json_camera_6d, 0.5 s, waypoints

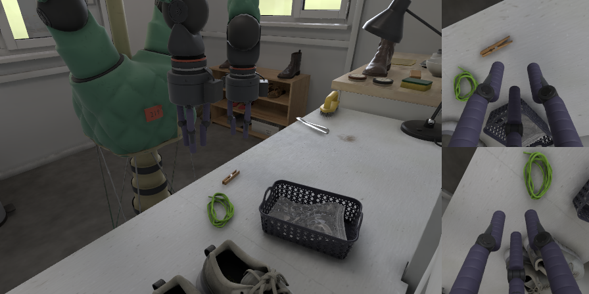R -55 -10 567, 1 88 47, 89 -23 41, 26. L 56 -45 738, 2 88 47, 59 -39 71, 31. Camera 440, -2 -88 -47
{"right": {"position": [-0.055, -0.010, 0.567], "rotation": [-0.465, -0.409, 0.785, 0.885, -0.227, 0.406], "gripper": 0.026}, "left": {"position": [0.056, -0.045, 0.738], "rotation": [-0.809, -0.265, 0.525, 0.588, -0.390, 0.709], "gripper": 0.031}}

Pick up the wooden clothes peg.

{"right": {"position": [-0.050, 0.061, 0.609], "rotation": [-0.464, -0.407, 0.787, 0.886, -0.228, 0.404], "gripper": 0.026}, "left": {"position": [0.041, 0.050, 0.777], "rotation": [-0.815, -0.253, 0.521, 0.579, -0.389, 0.717], "gripper": 0.031}}
